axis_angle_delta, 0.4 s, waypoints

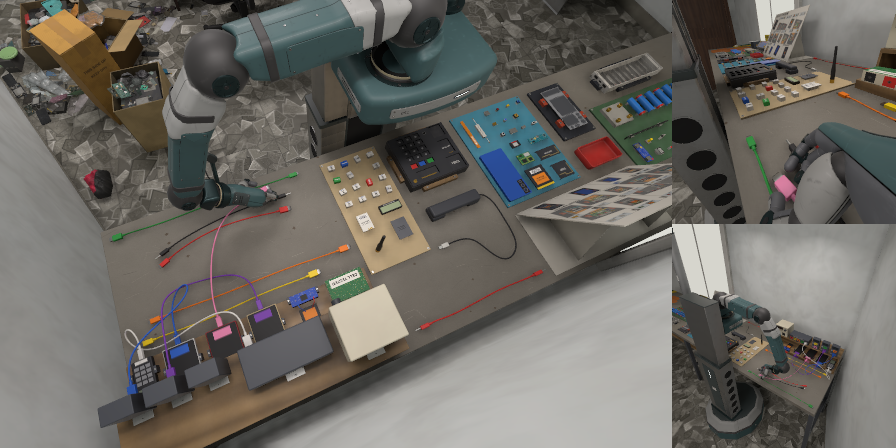R 20 -336 810, -53 42 -74, 71 69 -12, 17, tips 17 24 107, 17 69 108, 6 44 75. Base. Camera 520 -355 1690, -33 18 -93, 40 92 3

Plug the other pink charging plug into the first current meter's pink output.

position: 0.0 0.0 -0.9; rotation: 0.76 -0.52 0.40 0.9; gripper: 1.7; thumb: 0.0 0.0 0.0; index: 0.0 0.0 0.0; middle: 0.0 0.0 -0.1
base: 0.0 0.0 0.0
